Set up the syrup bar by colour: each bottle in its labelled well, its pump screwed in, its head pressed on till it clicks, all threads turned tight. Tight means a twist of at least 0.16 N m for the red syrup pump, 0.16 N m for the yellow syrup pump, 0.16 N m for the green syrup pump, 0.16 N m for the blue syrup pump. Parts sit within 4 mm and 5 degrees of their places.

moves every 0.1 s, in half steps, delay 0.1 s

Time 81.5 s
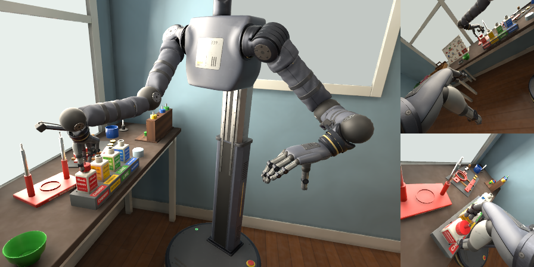C520 R399612459500600500475500597057t514510624i524582625m506583625r490540564l478540558e452563501 L562593405474596499596526502096t515512623i521394624m504394625r487393622l472396602e619561477

R496500500498404500500e467562601
R500502500500396498500l501499501e464554610
R502502500500398498500
R502502500500414500500
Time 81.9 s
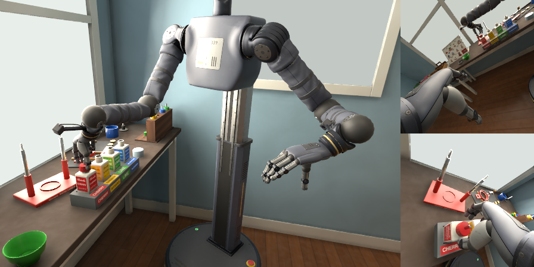C520 R399612459500600500419500558057t514510624i524582625m506583626r490540566l479539560e445574522 L562593405474596499596526502096t515512623i521394624m504394625r487393622l472396602e619561477

R500496498500436500500
R500482498500464500500
R498462500
R498440500e483490493
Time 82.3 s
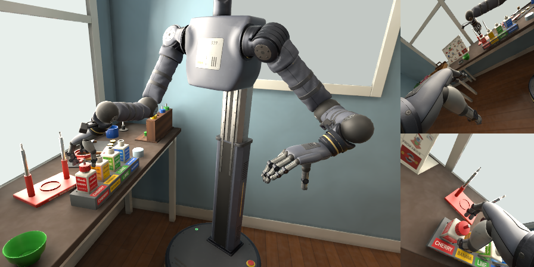C520 R399610459500600501402500521057t514510624i524582625m506583626r490540566l479539560e442576530 L562593405474596499596526502096t515512623i521394624m504394625r487393622l472396602e619561477

R498426500e479486488
R500436500e483486487
R500454500
R500476500
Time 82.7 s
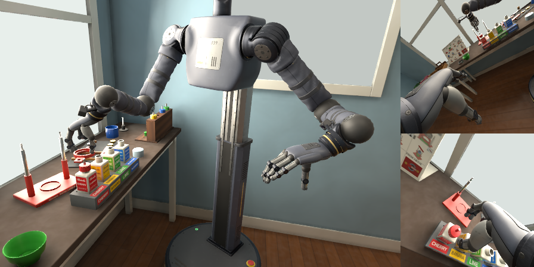C520 R399596459500600500402500522057t514510624i524582625m506583626r490540566l479539560e439574528 L562593405474596499596526502096t515512623i521394624m504394625r487393622l472396602e619561477

hold
hold
hold
B500500496
B500500483
